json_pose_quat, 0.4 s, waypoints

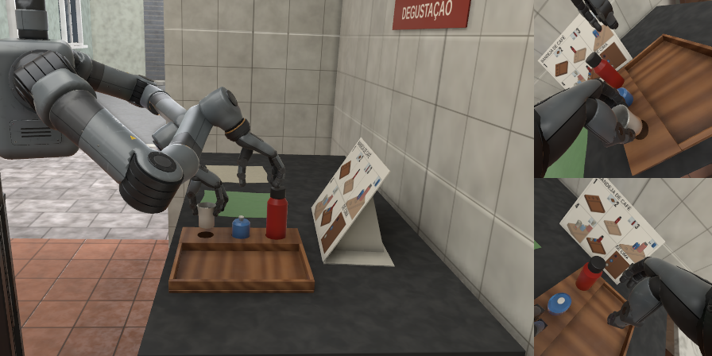R 548 -148 222, -1 0 -100, 99 -17 -1, 64, tips 17 6 124, 27 87 125, 6 87 125, -16 88 121. L 444 -25 108, -1 0 -100, -95 31 1, 40, tips 16 -18 124, 26 -72 124, 6 -75 125, -14 -67 121. Base. Camera 117 -1228 577, 37 88 -29, 93 -38 4
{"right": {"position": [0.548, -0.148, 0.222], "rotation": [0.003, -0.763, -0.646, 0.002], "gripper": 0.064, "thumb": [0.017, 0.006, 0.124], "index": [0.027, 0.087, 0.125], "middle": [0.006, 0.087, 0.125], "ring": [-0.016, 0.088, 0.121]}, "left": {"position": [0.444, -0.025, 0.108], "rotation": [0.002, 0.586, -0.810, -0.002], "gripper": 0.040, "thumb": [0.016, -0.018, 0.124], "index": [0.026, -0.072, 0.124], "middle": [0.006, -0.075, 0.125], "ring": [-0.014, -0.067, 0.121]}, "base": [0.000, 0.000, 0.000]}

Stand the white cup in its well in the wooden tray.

{"right": {"gripper": 0.065, "index": [0.028, 0.088, 0.125], "ring": [-0.017, 0.088, 0.121]}, "left": {"position": [0.443, -0.024, 0.102], "gripper": 0.025, "thumb": [0.017, -0.031, 0.121], "index": [0.026, -0.066, 0.123], "middle": [0.006, -0.069, 0.123], "ring": [-0.015, -0.067, 0.121]}, "base": [0.000, 0.000, -0.001]}
